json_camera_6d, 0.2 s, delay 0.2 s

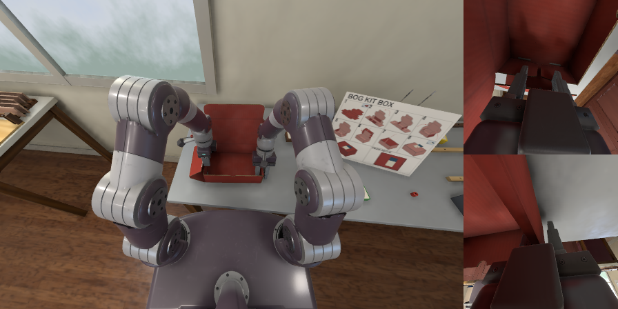R 136 97 746, 0 82 57, 100 1 -1, 28. L -110 15 739, -2 54 84, -2 84 -54, 52. Base. Head 0 57. Camera 714, 0 -54 -84
{"right": {"position": [0.136, 0.097, 0.746], "rotation": [0.015, -0.568, 0.823, 1.000, 0.011, -0.010], "gripper": 0.028}, "left": {"position": [-0.110, 0.015, 0.739], "rotation": [1.000, 0.026, 0.004, -0.019, 0.839, -0.543], "gripper": 0.052}, "base": [0.000, 0.000, 0.000], "head": [0.001, 0.995]}

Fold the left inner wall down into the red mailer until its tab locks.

{"right": {"position": [0.135, 0.041, 0.727], "rotation": [-0.036, -0.777, 0.628, 0.999, -0.033, 0.017], "gripper": 0.028}, "left": {"position": [-0.110, 0.020, 0.745], "rotation": [1.000, 0.021, -0.002, -0.019, 0.836, -0.548], "gripper": 0.053}, "base": [0.000, 0.000, 0.000], "head": [0.001, 0.994]}
